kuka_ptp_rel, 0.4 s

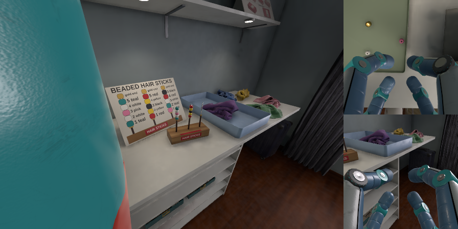R joints 3 29 -71 108 -87 -41 -123, 320 -28 147, 85 53 0, 38 -61 -70, 30, tips 0 -22 123, 22 0 123, 0 21 123, -22 0 123. L joints -52 53 58 103 -106 99 14, 59 694 243, 0 0 -100, 71 70 0, 25, tips 0 19 123, 20 0 123, 0 -19 123, -19 0 123. Torso joints 565. Base. Head 58 28. Camera 123 77 407, 47 75 -47, 85 -53 0

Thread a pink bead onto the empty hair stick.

R: GRIP(29.4)
L: PTP_REL {A1 2.25, A2 -3.89, A3 -8.24, A4 0.33, A5 -5.25, A6 -6.16, A7 0.27}
L: GRIP(37.3)
L: SET_thumb({thumb_x 0.0, thumb_y 6.3, thumb_z -0.1})
L: SET_index({index_x 6.7, index_y 0.0, index_z 0.0})
L: SET_middle({middle_x 0.0, middle_y -6.7, middle_z 0.0})
L: SET_ring({ring_x -6.7, ring_y 0.0, ring_z 0.0})
